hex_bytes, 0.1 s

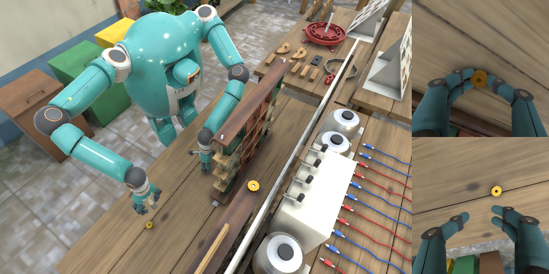R -251 932 368, -1 100 1, -73 0 -69, 39, tips 0 -29 146, 12 28 146, -12 28 147. L -21 1032 603, 0 100 0, 9 0 100, 19, tips 0 18 144, 12 -19 146, -12 -18 146. Base. Camera 1049, -2 80 60, 100 3 0

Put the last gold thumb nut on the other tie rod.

8588958C7800800800B0C8008008008008008008008008007FF8017B28008007E4F7D8007E080980081B7FF80080E800800800800
